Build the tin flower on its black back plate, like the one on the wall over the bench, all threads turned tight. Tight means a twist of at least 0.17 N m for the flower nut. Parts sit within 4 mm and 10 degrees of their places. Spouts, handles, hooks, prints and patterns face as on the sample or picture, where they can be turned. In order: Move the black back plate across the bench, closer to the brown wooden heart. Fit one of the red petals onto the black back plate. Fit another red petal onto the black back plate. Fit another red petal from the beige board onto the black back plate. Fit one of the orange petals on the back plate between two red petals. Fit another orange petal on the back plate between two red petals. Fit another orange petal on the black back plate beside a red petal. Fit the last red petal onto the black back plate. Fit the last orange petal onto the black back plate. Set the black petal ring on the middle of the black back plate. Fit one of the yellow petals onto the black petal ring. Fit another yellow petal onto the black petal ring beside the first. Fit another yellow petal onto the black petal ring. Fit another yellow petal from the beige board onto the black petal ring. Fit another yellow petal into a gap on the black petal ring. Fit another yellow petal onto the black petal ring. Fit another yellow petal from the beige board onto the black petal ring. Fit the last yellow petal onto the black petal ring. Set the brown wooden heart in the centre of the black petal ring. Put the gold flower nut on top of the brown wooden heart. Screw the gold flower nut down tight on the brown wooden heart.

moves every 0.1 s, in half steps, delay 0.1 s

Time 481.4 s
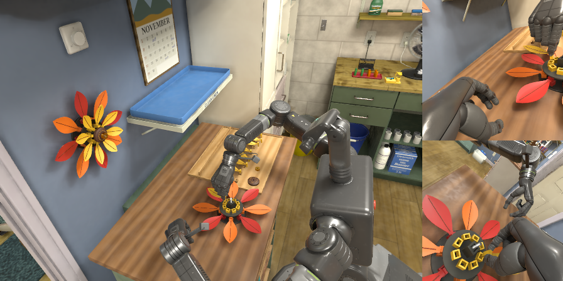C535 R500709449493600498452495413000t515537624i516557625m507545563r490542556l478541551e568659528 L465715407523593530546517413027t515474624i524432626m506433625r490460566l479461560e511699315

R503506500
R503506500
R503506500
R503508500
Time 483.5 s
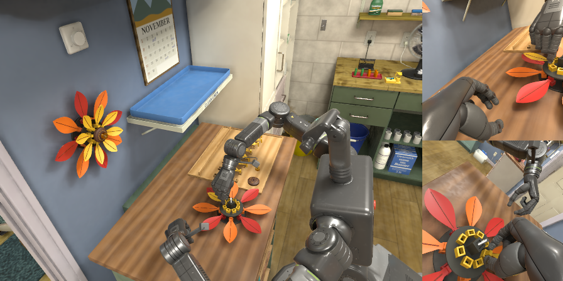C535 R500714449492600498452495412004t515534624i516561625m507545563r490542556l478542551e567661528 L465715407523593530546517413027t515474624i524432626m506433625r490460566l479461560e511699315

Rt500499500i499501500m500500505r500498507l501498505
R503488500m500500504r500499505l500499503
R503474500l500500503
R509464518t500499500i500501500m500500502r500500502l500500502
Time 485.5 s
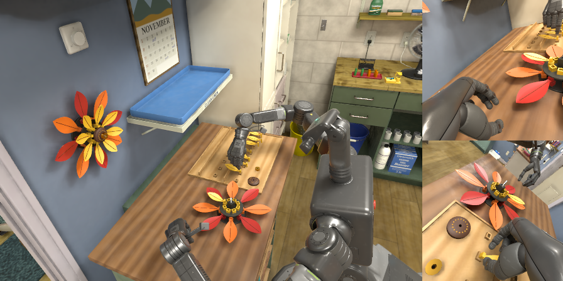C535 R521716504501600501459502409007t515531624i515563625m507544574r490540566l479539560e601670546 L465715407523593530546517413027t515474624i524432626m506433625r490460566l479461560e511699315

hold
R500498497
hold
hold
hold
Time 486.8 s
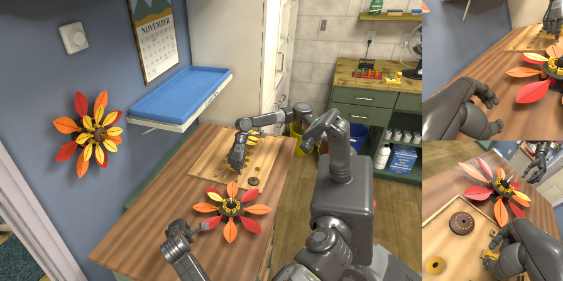C535 R521722504501600503460503408007t515531624i515563625m507544574r490540566l479539560e601672546 L465715407523593530546517413027t515474624i524432626m506433625r490460566l479461560e511699315

hold
Rt500502500i500498500
R503498500t500504500i500496500
Rt500504500i500496500
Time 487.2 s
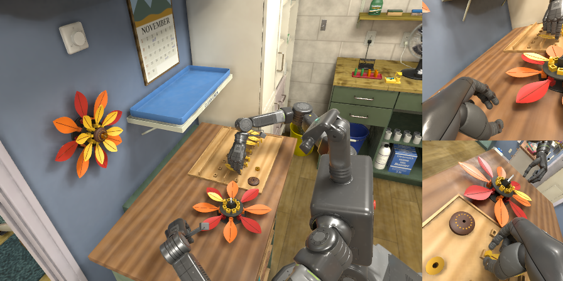C535 R521722504502600503460504408006t515532624i516562625m507544574r490540566l479539560e601672546 L465715407523593530546517413027t515474624i524432626m506433625r490460566l479461560e511699315

Rt500504500i500496500
Rt500504500i501496500
Rt500504500i501495500
Rt500502499i500497499
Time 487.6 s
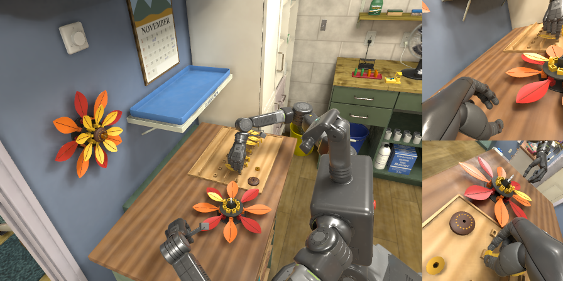C535 R521722504502600503460504408000t515536625i516558626m507544574r490540566l479539560e601672546 L465715407523593530546517413027t515474624i524432626m506433625r490460566l479461560e511699315

Rt501506497i501493497m500500498r500500498l500501498
Rt501511496i501490496m500500497r500500497l501500497
Ri502490496m500500497r500500497l501501497
Rm500500497r500500497l501501497
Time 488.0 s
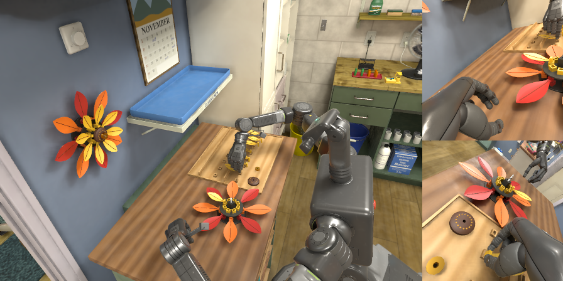C535 R521722504502600503460504408000t515537624i516557625m507544572r490540563l479539557e601672546 L465715407523593530546517413027t515474624i524432626m506433625r490460566l479461560e511699315

Rm500500497r500500497
Rm500500497r500500497l500500498
Rm500500497r500500497l500500498
hold
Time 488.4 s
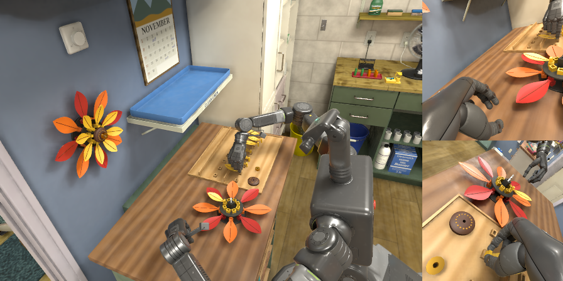C535 R521722504502600503460504408000t515537624i516557625m507544568r490540560l479540554e601672546 L465715407523593530546517413027t515474624i524432626m506433625r490460566l479461560e511699315

Rm500500497r500501497l500501498
R502488499
R502472499t502510497m500500497l500501498
R496456485498496501500r499501499
R487444460498492501500e473474490
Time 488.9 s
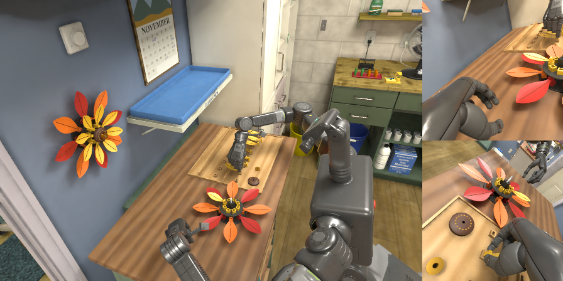C535 R521720504502600503460504408000t515537624i516557625m507544565r490541557l478541552e601672546 L465715407523593530546517413027t515474624i524432626m506433625r490460566l479461560e511699315

R478444431501484502500e448468481
R471446409500472503500m500501499r500501499e426470471
R467452397500462503500e411476462
R467458392498460504500e404480452
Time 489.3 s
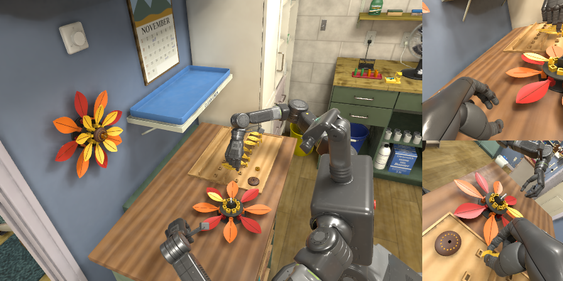C535 R516709491500600503471503404000t515537624i517557625m507545563r490542556l478542551e591666543 L465715407523593530546517413027t515474624i524432626m506433625r490460566l479461560e511699315

R464460392498460504500e406484445
R467462392498460504500e406482435
R467470390498460504500e408486427
R464478389498460504500e410490417
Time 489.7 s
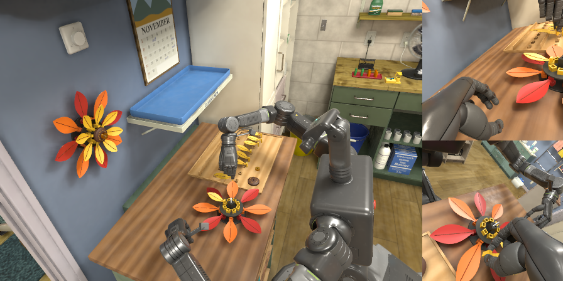C535 R508701469497600502500502400000t515537624i517557625m507545563r490543556l478542551e571662531 L465715407523593530546517413027t515474624i524432626m506433625r490460566l479461560e511699315

R466496395497464502500
R472524413497470502500
R483540440497480502500
R491542472
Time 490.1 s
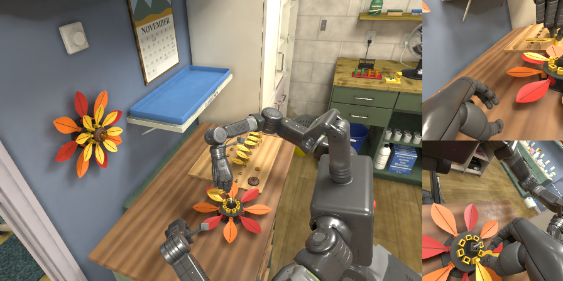C535 R501700447496600499526500403000t515537624i517557625m507545563r490543556l478542551e555662515 L465715407523593530546517413027t515474624i524432626m506433625r490460566l479461560e511699315

R500530493
R503514500
R503502500
hold
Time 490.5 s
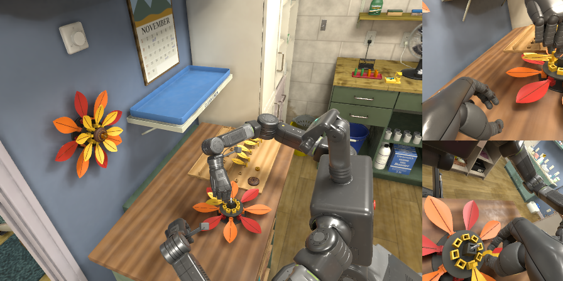C535 R500707443495600498530500404000t515537624i517557625m507545563r490543556l478542551e552666512 L465715407523593530546517413027t515474624i524432626m506433625r490460566l479461560e511699315

hold
hold
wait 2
R504496505
Re503490500
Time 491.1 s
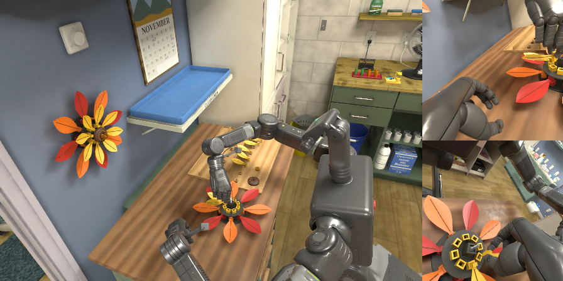C535 R500707443495600498529500404000t515537624i517557625m507545563r490543556l478542551e552666512 L465715407523593530546517413027t515474624i524432626m506433625r490460566l479461560e511699315

R504498502
hold
R503500500500498500500
hold
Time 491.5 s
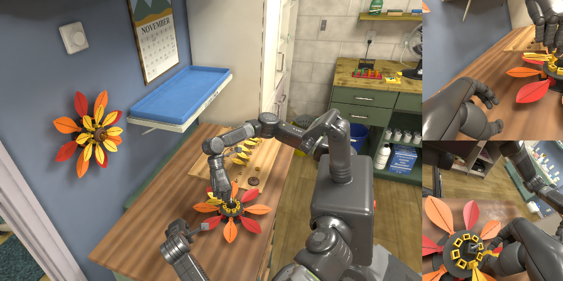C535 R500707443495600499529500404000t515537624i517557625m507545563r490543556l478542551e552665513 L465715407523593530546517413027t515474624i524432626m506433625r490460566l479461560e511699315

R503502500500500503500
R503504500
R501508502497500502500
R501508502497500502500
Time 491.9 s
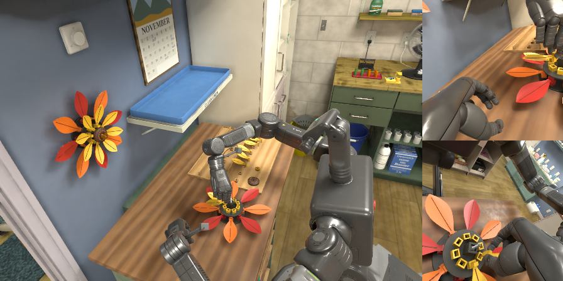C535 R500708443494600498530500405000t515537624i517557625m507545563r490543556l478542551e553665513 L465715407523593530546517413027t515474624i524432626m506433625r490460566l479461560e511699315

R501508502
R503506500
R503508500
R503508500
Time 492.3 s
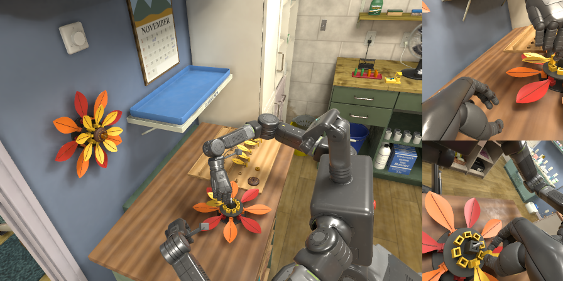C535 R499710443493600497530499405000t515537624i517557625m507545563r490543556l478542551e553667514 L465715407523593530546517413027t515474624i524432626m506433625r490460566l479461560e511699315

R503508500
R503508500
R503506500
R503506500
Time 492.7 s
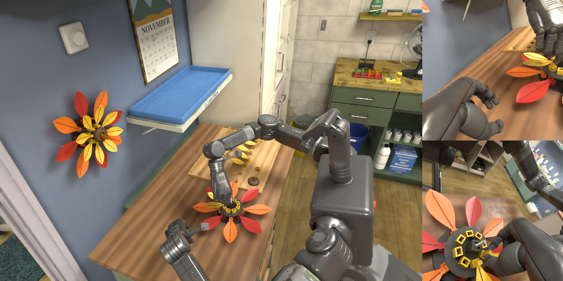C535 R499712443493600497530499405000t515537624i517557625m507545563r490543556l478542551e553668514 L465715407523593530546517413027t515474624i524432626m506433625r490460566l479461560e511699315

R503506500t503511496i501491497
R503508500498498501500
R501506502
R501504502t501510497
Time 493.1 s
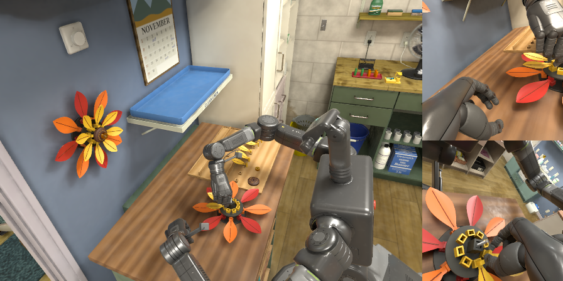C535 R500714443493600497530499405000t516538624i516557625m507545563r490543556l478542551e553670514 L465715407523593530546517413027t515474624i524432626m506433625r490460566l479461560e511699315

hold
hold
hold
Rt501505499i501495499
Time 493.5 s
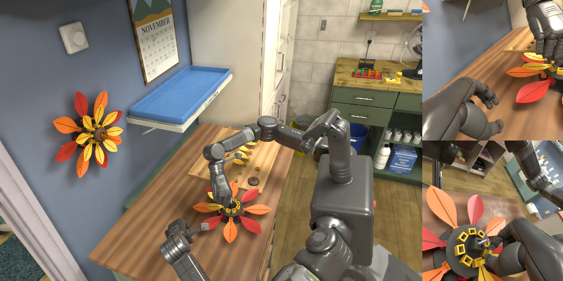C535 R499715443493600496531499405000t516538624i516557625m507545563r490543556l478542551e553670514 L465715407523593530546517413027t515474624i524432626m506433625r490460566l479461560e511699315

Rt501500500i500499500
Rt500499500i500501500
Rt500498500i500501500
Rt500498500i499502500
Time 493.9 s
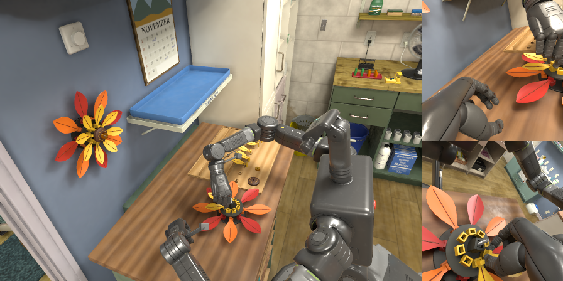C535 R499715443493600496531499405000t516536624i516558626m507545563r490543556l478542551e553670514 L465715407523593530546517413027t515474624i524432626m506433625r490460566l479461560e511699315

Rt500498500
hold
Rt501498500
hold
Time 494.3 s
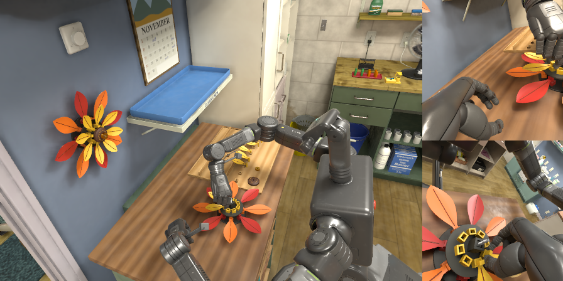C535 R499715443493600496531499405003t516535624i515560626m507545563r490543556l478542551e553670514 L465715407523593530546517413027t515474624i524432626m506433625r490460566l479461560e511699315

hold
Ri500501500
Ri500502499
hold
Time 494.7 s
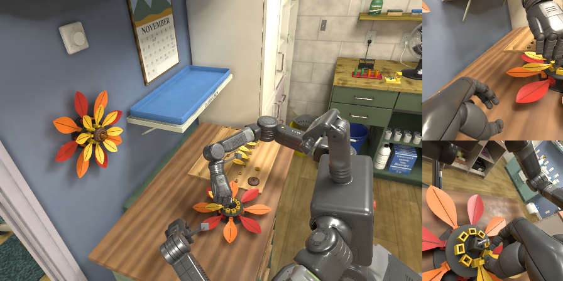C535 R499715443493600496531499405003t516534624i516560625m507545563r490543556l478542551e553670514 L465715407523593530546517413027t515474624i524432626m506433625r490460566l479461560e511699315

hold
R504488502
R504472502i500499501
R509462516501510502500t500499500i500500501
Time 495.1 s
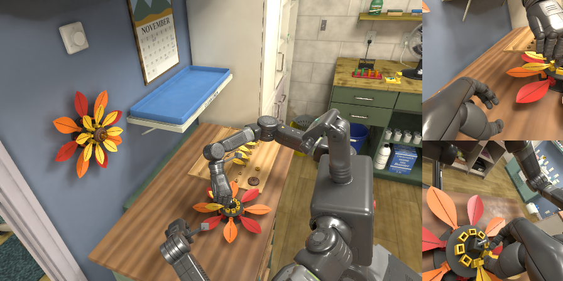C535 R499713443493600496531499405005t517533624i516562625m507545563r490543556l478542551e553670514 L465715407523593530546517413027t515474624i524432626m506433625r490460566l479461560e511699315

R520466540501530502500t499499500m500500502r500498503l501498502e539474546
R526478555500548503500t499498500i500501500m500499507r500498506l500498505e563474568
R525488554500560503500m500499505r500499505l501498505e570476567
R521492544500564503500m499499507r500500503l500500502e569472556
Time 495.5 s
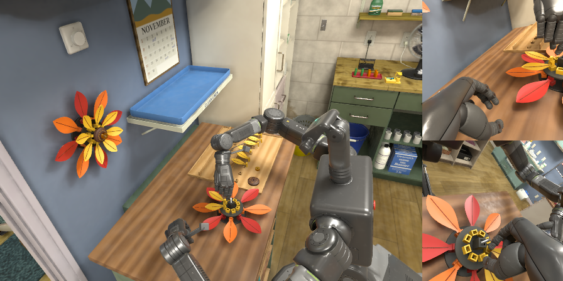C535 R503708451491600499507500400006t516532624i516562626m507544567r490540560l478539554e560665522 L465715407523593530546517413027t515474624i524432626m506433625r490460566l479461560e511699315

R518498541500566503500m499500505r500500502l500500502e568468547
R518496537500566503500m500500505r500500502l500500502e566462538
R518498537500568503500r500500502e559456526
R519498538500568503500r500500502l501500502
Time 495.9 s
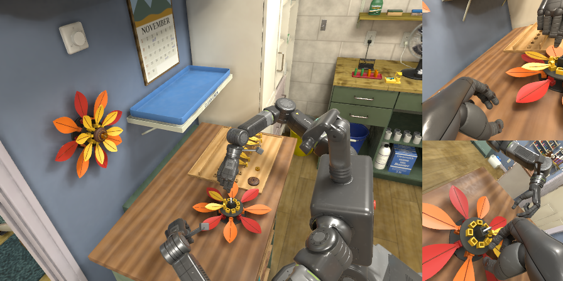C535 R506708460489599504460499408007t516531624i516563626m506544573r490541563l478539557e574658533 L465715407523592530546517413027t515474624i524432626m506433625r490460566l479461560e511699315

R519498538501568502500t499499501r500500502
R519500538501568502500r500500502
R516500538502568503500l500500501
R516500538501568502500
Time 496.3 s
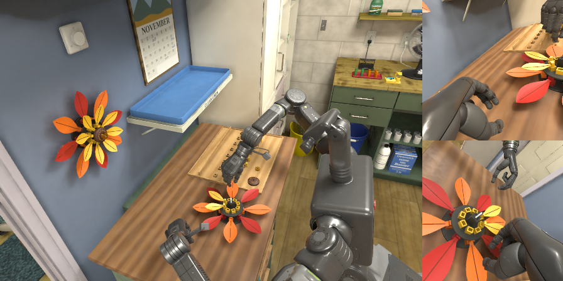C535 R510708468491599510422499437008t515530625i516563626m507544574r490541565l479539559e585649535 L465715407523593530546517413027t515474624i524432626m506433625r490460566l479461560e511699315

R516498538501568502500e514470492
R517500540503568500500e505470486
R517500540503568500500e497472482
R518500537503566500500
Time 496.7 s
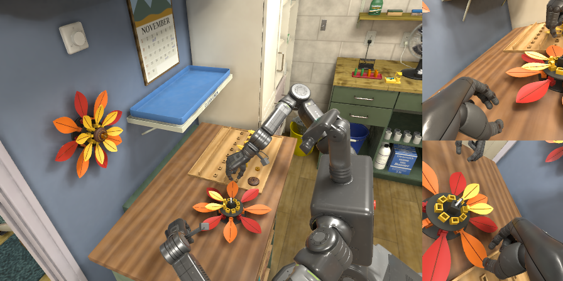C535 R513708476496599514402499481008t515530625i516563626m507544574r490541566l479539560e589642534 L465715407523593530546517413027t515474624i524432626m506433625r490460566l479461560e511699315

R516500538503566500500
R516502538503568500500
R516502538503568500500e474478472
R516500538504568499500e473476470
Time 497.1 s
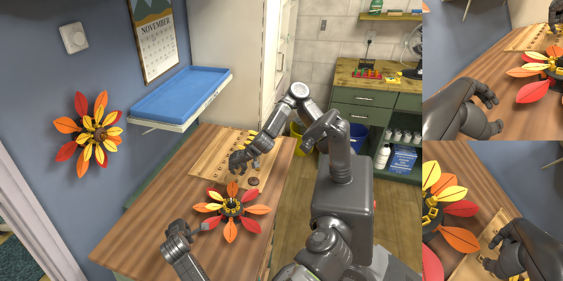C535 R516709484503599516404498529008t515530625i516563626m507544574r490541566l479539560e586638530 L465715407523593530546517413027t515474624i524432626m506433625r490460566l479461560e511699315

R516500538503566498500e474480472
R517502540502566499500
R516502541502568499500
R516502541503568498500
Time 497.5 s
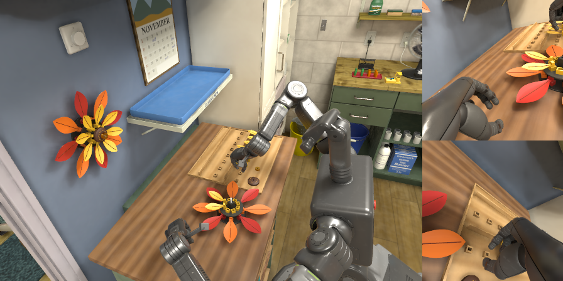C535 R520709493511598514429498570008t515530625i516563626m507544574r490541566l479539560e582635525 L465715407523593530546517413027t515474624i524432626m506433625r490460566l479461560e511699315

R516502541502568496500
R516502541500566497500e480502487
R517504542502566499500e484502489
R518502541502566499500e486508495
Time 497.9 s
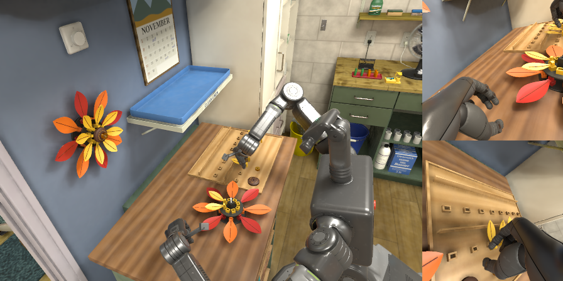C535 R523710501518598508470498596008t515530625i516563626m507544574r490541566l479539560e577635522 L465715407523593530546517413027t515474624i524432626m506433625r490460566l479461560e511699315

R518504541500566497500e486512498
R519506548500564497500
R525510556500562497500
R524516552499548498500
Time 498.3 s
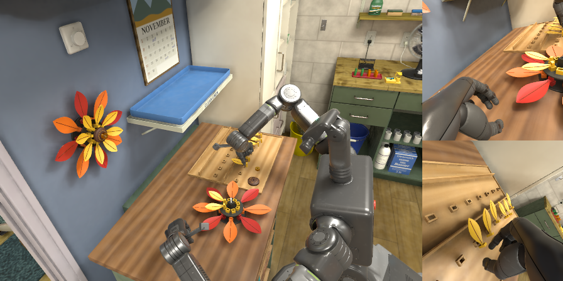C535 R526711510522598499517498598008t515530625i516563626m507544574r490541566l479539560e575637522 L465715407523593530546517413027t515474624i524432626m506433625r490460566l479461560e511699315

R518520541500528500500
R511518524500510500500
R506508511
hold
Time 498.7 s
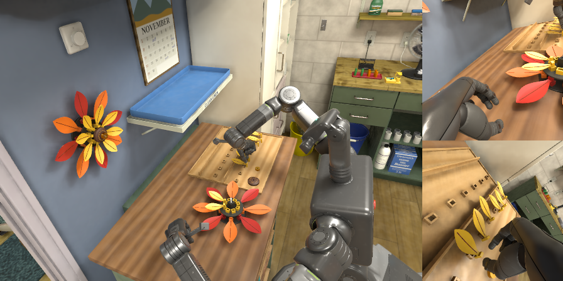C535 R529715517522597494535498594008t515530625i516563626m507544574r490541566l479539560e577641526 L465715407523593530546517413027t515474624i524432626m506433625r490460566l479461560e511699315

hold
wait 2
R502508499
R502516499500500497500
R503524500
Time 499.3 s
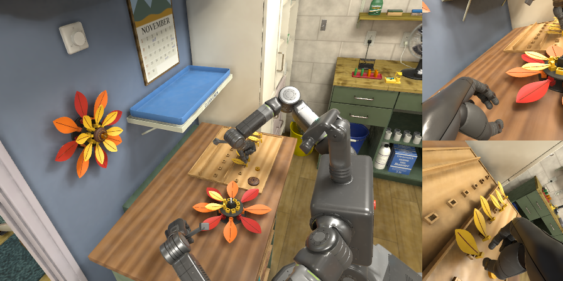C535 R529716517522597494535498594008t515530625i516563626m507544574r490541566l479539560e577641526 L465715407523593530546517413027t515474624i524432626m506433625r490460566l479461560e511699315

R503526500
R503520500
R503514500
hold
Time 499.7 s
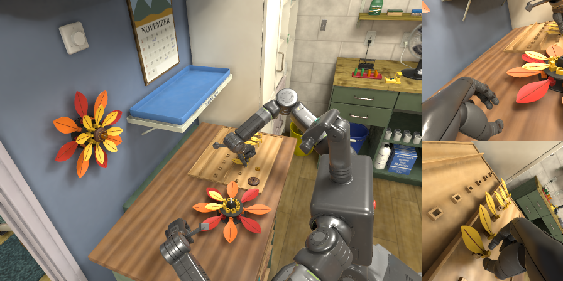C535 R529721517523597494535497594008t515530625i516563626m507544574r490541566l479539560e575644527 L465715407523593530546517413027t515474624i524432626m506433625r490460566l479461560e511699315

hold
hold
Rt500507500i500494500
hold
Rt500507500i500494500
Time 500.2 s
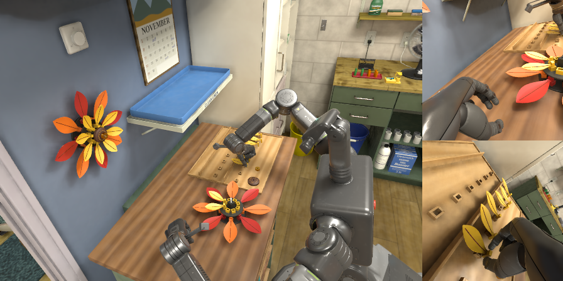C535 R530722517523597494535497594003t515534625i516560626m507544574r490541566l479539560e575644527 L465715407523593530546517413027t515474624i524432626m506433625r490460566l479461560e511699315

Rt500506500i501494500
Rt500505498i501495498
Rt501509496i502491496m500500498r500500498l500500498
Rt502513495i502488495m500500497r500500497l501500497
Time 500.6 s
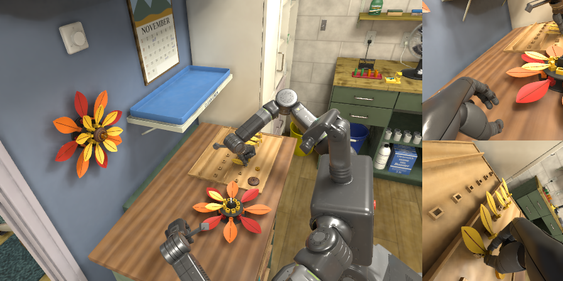C535 R530722517523597494535497594000t515536625i516557626m507544574r490541566l479539560e575644527 L465715407523593530546517413027t515474624i524432626m506433625r490460566l479461560e511699315

Rm500500497r500500497
Rt502512496m500500497r500500497l501501497
Rm500500497r500500497
Rm500500497r500500497l500500498
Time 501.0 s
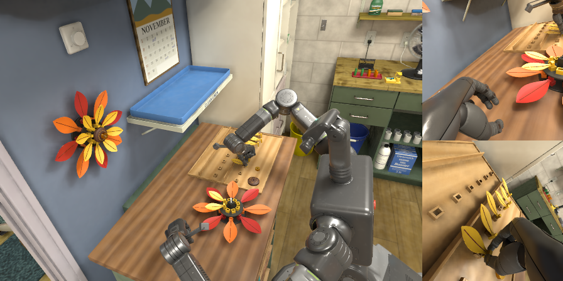C535 R530722517523597494535497594000t515537624i516557626m507544570r490541562l479540556e575644527 L465715407523593530546517413027t515474624i524432626m506433625r490460566l479461560e511699315

Rt501511496m500500497r500500497l500500498
hold
R503496500m500500497r500501497l500501498
R503482500
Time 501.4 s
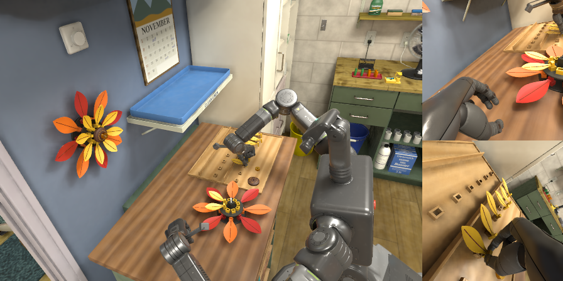C535 R530722517523597494535497594000t515537624i516557626m507544567r490540559l479540553e575644527 L465715407523593530546517413027t515474624i524432626m506433625r490460566l479461560e511699315

R500466497m500500497l500501498e503480490
R493450478500494500500m500501498r499501499
R485444454500486500500
R479442428500472503500
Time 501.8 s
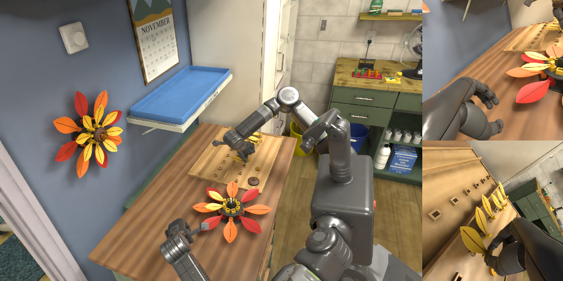C535 R528714514523597495532497595000t515537624i516557626m507545564r490542556l478541551e575641525 L465715407523593530546517413027t515474624i524432626m506433625r490460566l479461560e511699315

R472446413501462504500
R471450404499454506500
R469452403499452506500e482454439
R471456404498452504500e488446431
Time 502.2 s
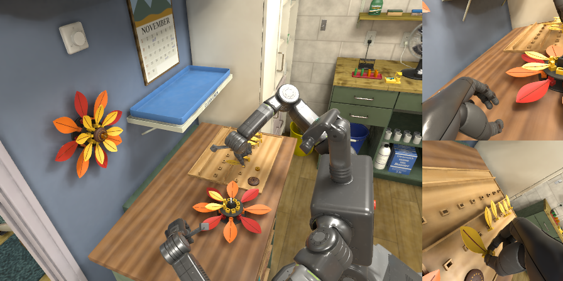C535 R522704496521598501505498600000t515537624i516557626m507545563r490542556l478541551e571634517 L465715407523593530546517413027t515474624i524432626m506433625r490460566l479461560e511699315

R469456403498450504500e486458435
R469456403496450505500e486474448
R471456404496452505500e485482454
R469458406496452505500e485484454
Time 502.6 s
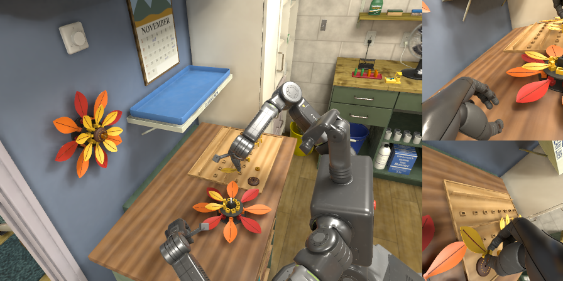C535 R515695475516598507469498595000t515537624i516557626m507545563r490542556l478541551e569625504 L465715407523593530546517413027t515474624i524432626m506433625r490460566l479461560e511699315

R469462403496452505500
R468472401495452504500e474504462
R468488401495452504500e468514464
R470518407495452504500
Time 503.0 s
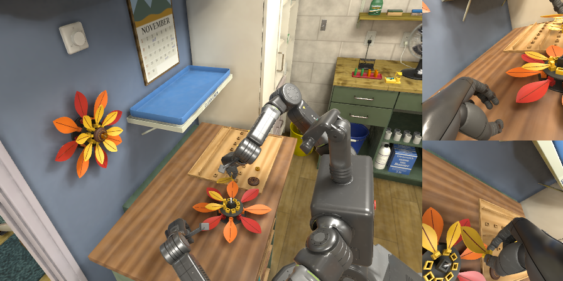C535 R508688455511599510438499579000t515537624i516557626m507545563r490542556l478541551e565623494 L465715407523593530546517413027t515474624i524432626m506433625r490460566l479461560e511699315

R475544421495454504500
R485566446495462504500
R493576468497470502500t503511497m500500499r500501499l500501500
R499566488498484501500
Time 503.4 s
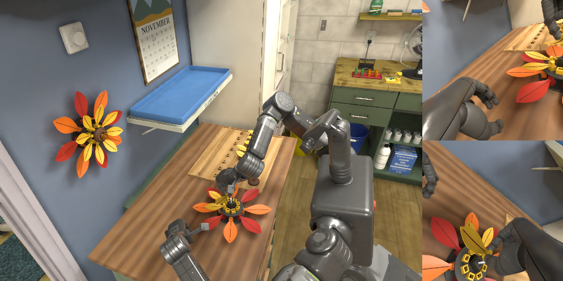C535 R503699440506599510418499557000t515537624i516557626m507545563r490542556l478541551e558629489 L465715407523593530546517413027t515474624i524432626m506433625r490460566l479461560e511699315

R502546496498494501500e486518498
R503522500e495506496
hold
R502498503
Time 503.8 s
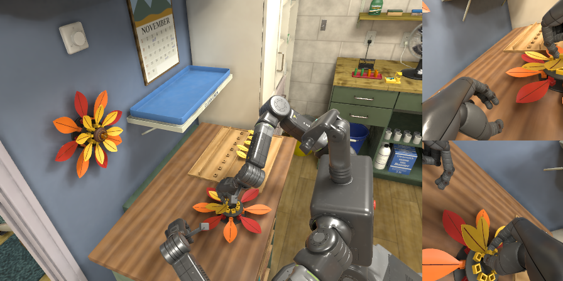C535 R502707439505599510415499552000t516537625i516557626m507545563r490543556l478542551e554633489 L465715407523593530546517413027t515474624i524432626m506433625r490460566l479461560e511699315

hold
hold
R503500500498498501500
R503504500497496500500
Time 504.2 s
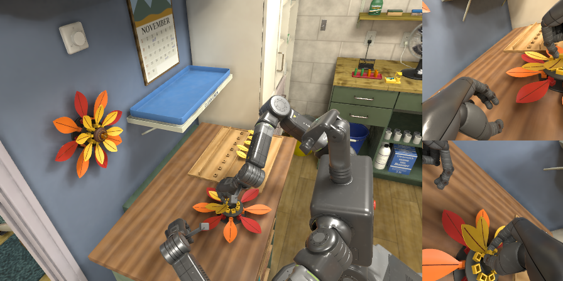C535 R502707439505599509415499553000t516537625i516557626m507545563r490543556l478542551e554633489 L465715407523593530546517413027t515474624i524432626m506433625r490460566l479461560e511699315

R502506503t501511496
R504508505499496498500
R504508502499496498500
R503506500
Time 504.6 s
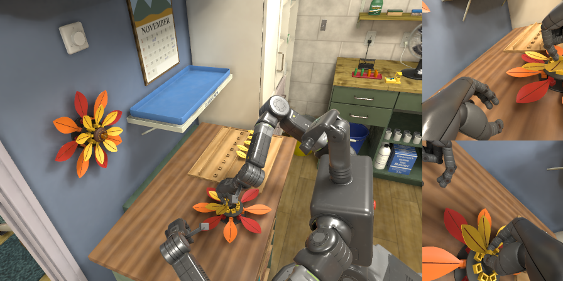C535 R502709439506600508413501550000t516537624i516557626m507545563r490543556l478542551e554634491 L465715407523593530546517413027t515474624i524432626m506433625r490460566l479461560e511699315

R501506502
R503508500
R503508500
R503506500
